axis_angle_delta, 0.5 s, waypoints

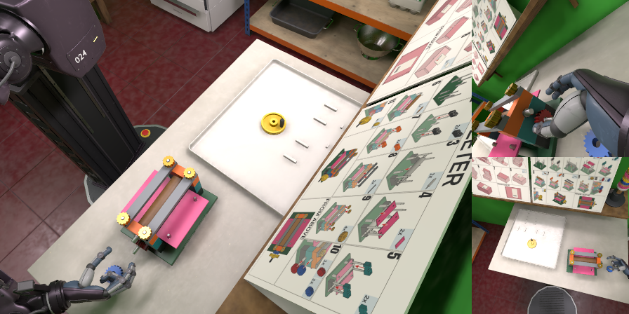R 401 -404 89, 14 98 -12, 97 -16 -16, 49, tips 12 9 104, 20 71 106, 5 71 105, -8 33 55, -18 33 50. Base. Camera 717 -426 802, -22 43 -88, 92 38 -4

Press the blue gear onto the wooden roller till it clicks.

position: -1.2 -1.2 -0.1; rotation: -0.99 0.03 0.16 33.7; gripper: 5.1; thumb: 0.0 -0.1 0.0; index: 0.0 0.1 0.0; middle: 0.0 0.1 0.0; little: 0.0 0.0 0.0
base: 0.0 0.0 0.0
